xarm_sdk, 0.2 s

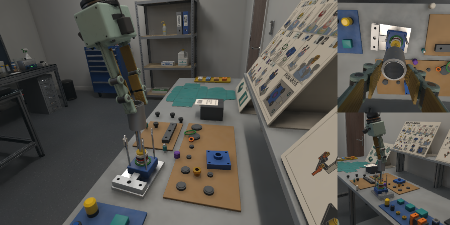R 646 146 1058, 21 -11 -97, 45 89 0, 51. Camera 707 -368 1248, 6 91 -42, 99 -9 -5
arm.set_servo_cartesian([645.5, 145.7, 1057.5, -179.8, 13.9, 153.1])
arm.set_gripper_position(246)

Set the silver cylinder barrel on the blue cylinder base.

arm.set_servo_cartesian([645.5, 145.8, 1020.5, -180.0, 14.1, 153.1])
arm.set_gripper_position(198)
